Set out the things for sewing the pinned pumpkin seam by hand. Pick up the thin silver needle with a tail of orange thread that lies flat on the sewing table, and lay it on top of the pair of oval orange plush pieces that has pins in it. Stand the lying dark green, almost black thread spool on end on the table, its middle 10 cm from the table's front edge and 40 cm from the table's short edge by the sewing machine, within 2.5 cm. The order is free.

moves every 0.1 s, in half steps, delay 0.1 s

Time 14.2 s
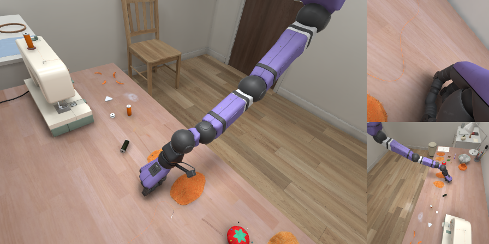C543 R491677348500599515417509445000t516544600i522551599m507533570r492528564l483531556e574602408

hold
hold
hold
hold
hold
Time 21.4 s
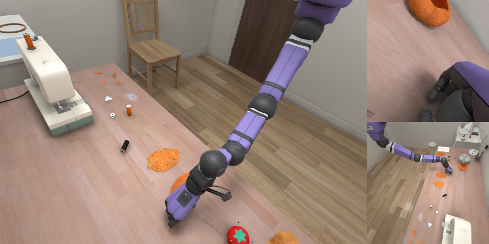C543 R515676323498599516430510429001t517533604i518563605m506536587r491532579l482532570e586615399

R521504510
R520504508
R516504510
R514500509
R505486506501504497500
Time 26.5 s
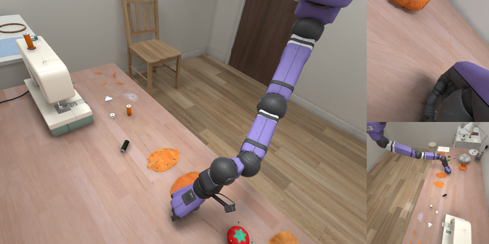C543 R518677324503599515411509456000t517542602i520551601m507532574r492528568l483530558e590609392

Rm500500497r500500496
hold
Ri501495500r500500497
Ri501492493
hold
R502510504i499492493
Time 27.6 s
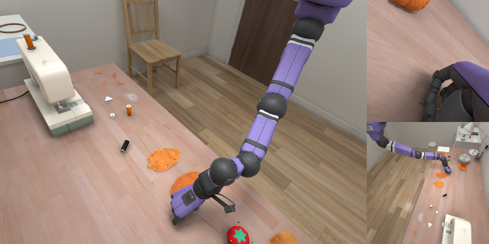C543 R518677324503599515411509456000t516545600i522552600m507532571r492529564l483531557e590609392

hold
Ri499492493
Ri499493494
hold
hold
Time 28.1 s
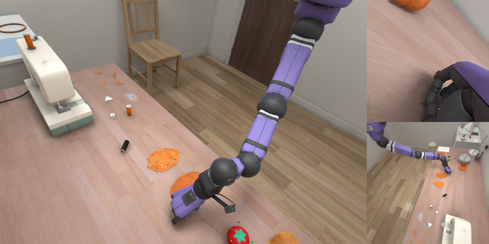C543 R518677324503599515411509456000t515546600i522553599m507532571r492529564l483531557e590609392

hold
hold
hold
R501500502
R501496502
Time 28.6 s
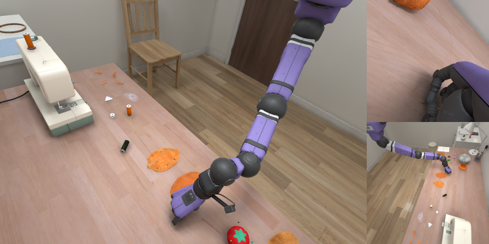C543 R518677324503599515411509456000t516546600i522553599m507532571r492529564l483531557e590609392

R501492502
R501486502i499493494
R500480500
R500478500
R500472500
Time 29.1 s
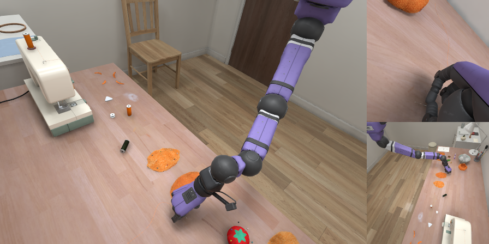C543 R518674325503599516411510456000t515547600i522554599m507532571r492529564l483531557e590609392

R500470500
R500480500
hold
hold
R500500500
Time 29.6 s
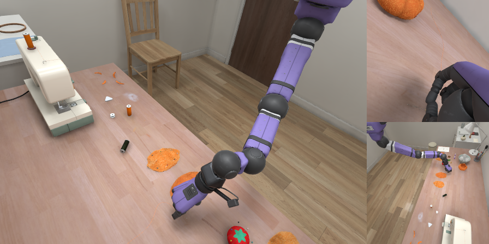C543 R518669325503599516411510456000t515547600i522554599m507532571r492529564l483531557e591609392

hold
hold
hold
R498500501
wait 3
R500502500500494500500t503495502i500499500m499503512r499502510l500500511
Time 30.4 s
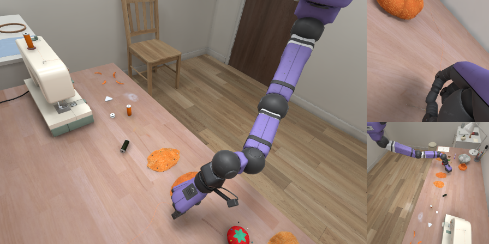C543 R518669325503599516411510456000t515547600i522554599m507532571r492529564l483531557e590608392

R500504500500486500500t501487503i498510505
R501506502500480500500t501485504
R501506502500478500500m500503508r500501503l500501504
R500506500500480500500r500501503l500501502
R500506500500480500500t501499500i499501500l500501502
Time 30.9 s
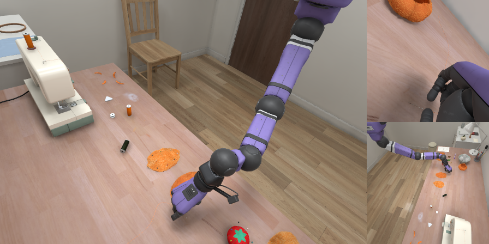C543 R518670325501599516417510445001t516533604i520563604m506535583r491531575l483531566e590613395

R502504499500484500500i499500500l500501502
Rl500501502
R500500500498496501500t500501500i499499500l500501502
hold
Rl500500502
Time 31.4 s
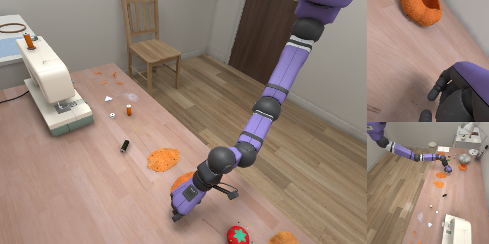C543 R518671325499599516424509436003t517532604i519563604m506536587r491531578l482532569e590617398

hold
R499502498
R500516500
R500528500
R501532502
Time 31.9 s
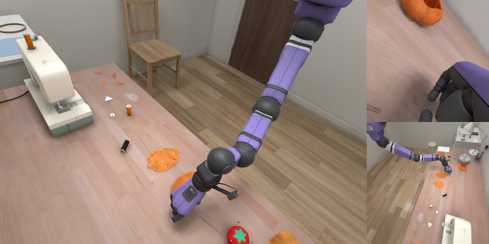C543 R518673325498599516424509435002t517533604i518563604m506536587r491532578l482532570e590618399

R500526500
hold
R503510501501500497500
R505510502i499503503
Ri499504504
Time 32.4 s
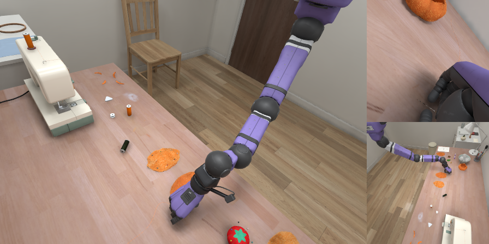C543 R518676325499599515424509436000t517533604i519560602m506536587r491532578l482532570e590618399

Rt500504500i500499503
Rt500505500i500498502
Ri500497501
Rt500504500i500497500
Ri500497500
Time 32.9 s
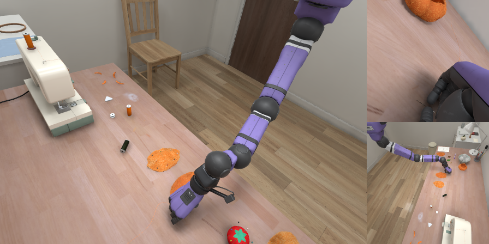C543 R517676324499599515424509436000t517538604i519556602m506536587r491532578l482532570e589618399

Rt500503500i500497500
hold
Rt500502501
Rt501502501i500499501
hold
Rt501502501
hold
Rt501502499i501497499m500500499
Rt502508494i502492494m500498496r500499496l501500497
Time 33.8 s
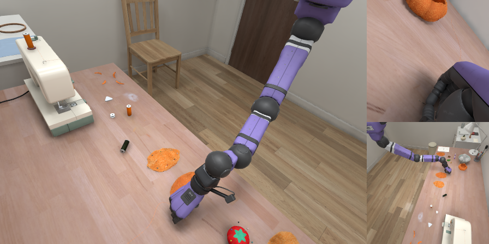C543 R518676324499599515424509436000t517541604i520553602m506536587r491532578l482532570e589618399

Rt503514490i503487490l501499496
Rt503516489i503486489m500498496r500499496l502499496
Rt503515490m500498496r500499496l502499496
Rm500498496r500499496l502500496
Ri503487490m500499496r500499496l501499496
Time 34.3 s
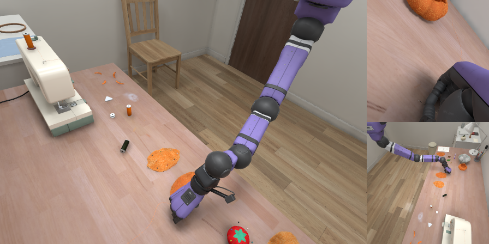C543 R518677325499599515424510436000t517542602i520551601m506534582r491530575l483531566e589618399

Rm500499496r500499496l501499496
Rm500499496r500499496l500499496
Rm500499496r500499496
R504508503m500499496r500499496
R504510503m500499496r500500496l500501499
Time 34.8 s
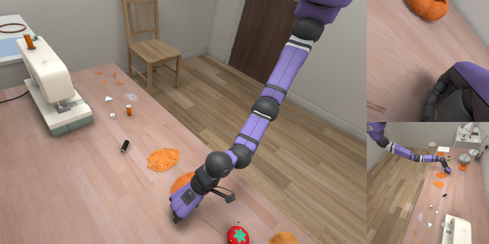C543 R518677325499599515424509436000t517542602i520551601m507532575r492529568l483530559e589618399

Rm500500496r500500496l500501499
Rr500500496
Rm500501498
Rm500501498r500500497l501500500
Ri501495500
Ri501492493m500500499
Ri500492493
R504510503
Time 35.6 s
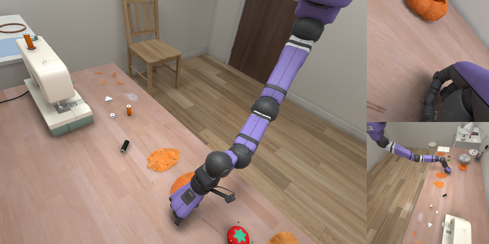C543 R518677325499599515424509436000t517543602i522551601m507533570r492528565l483531556e589618399

hold
hold
Rt504512492
hold
hold
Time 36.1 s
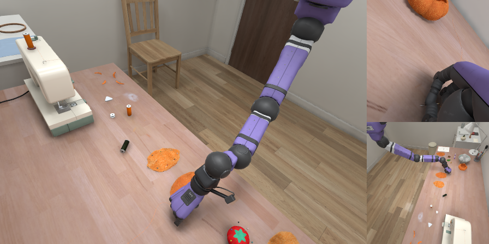C543 R518677325499599515424510436000t515546600i522551599m507533570r492528565l483531556e589618399

hold
R502502504
R502498504
R503492501
R502486499
R501480497
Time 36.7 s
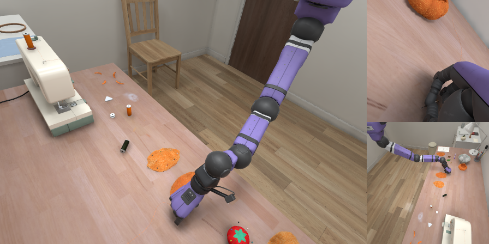C543 R518677325500599516424510436000t514546600i522551600m507533570r492528565l483531556e590618399

R500478500
R500474500
R500470500
R500480500
R500492500
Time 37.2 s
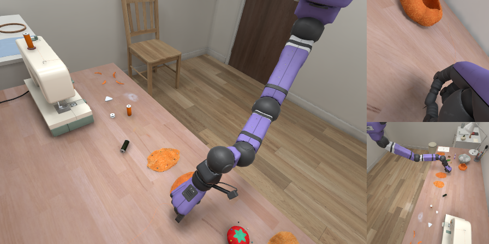C543 R518671325499599516424510436000t514546600i522551600m507533570r492528565l483531556e590617398

hold
hold
hold
hold
hold
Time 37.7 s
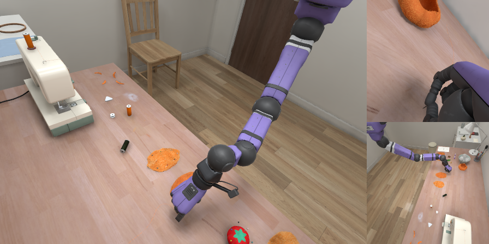C543 R518670325499599516424510436000t514546600i522551600m507533570r492528565l483531556e590617398

hold
hold
hold
hold
R494494519496498505500
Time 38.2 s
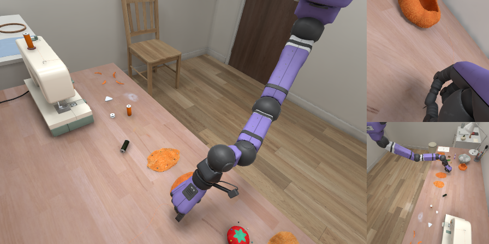C543 R518670325499599516424510436000t514546600i522551600m507533570r492528565l483531556e590617398

R485488541490494507500
R478484570486492512500
R473476586481490515500
R472476593481488515500
R471482596486488512500
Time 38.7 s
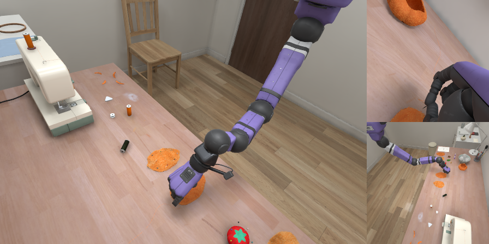C543 R514665336491599506427497431000t514546600i522551600m507533570r492528565l483531556e592631412

R467490593492488506500
R465502594498486501500
R465516597508488494500
R465526594515488490500
R465530585520490487500
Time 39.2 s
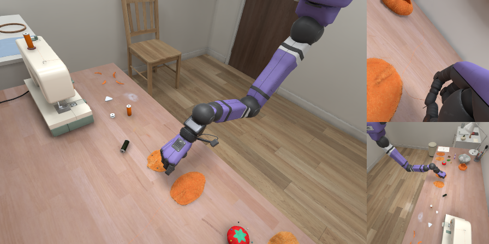C543 R505664361486599500436491424000t514546600i522551600m507533570r492528565l483531556e588641434

R466534583522490486500
R476534562516492487500
R485534537512496492500
R494530514
R500524504
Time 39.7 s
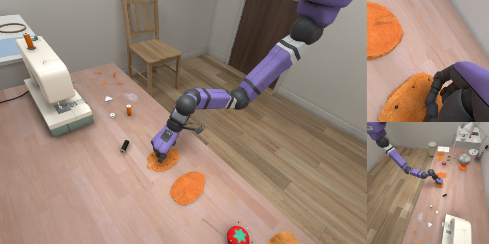C543 R499672380494599514441508419000t514546600i522551600m507533570r492528565l483531556e578637440

R499512503
hold
hold
hold
hold
